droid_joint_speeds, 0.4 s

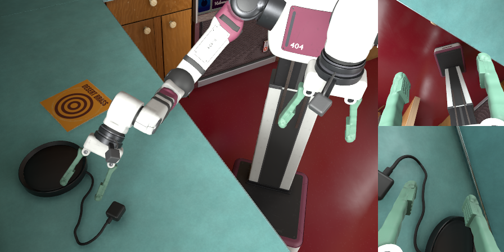R joints 34 33 76 12 -65 -13, 634 -465 103, 72 -28 -64, 8 -87 48, 70. L joints 117 8 1 -157 113 -161, 528 -1 350, 0 0 -100, 0 -100 0, 100. Torso joints 804. Camera 1009 -94 795, -67 -20 -72, -30 96 1

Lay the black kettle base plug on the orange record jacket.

[0.47, -0.11, -0.41, 0.35, -0.82, 0.67, 0.33, 0.02, 0.00, -0.05, 0.00, -0.02, -0.01, 0.00, 0.000]
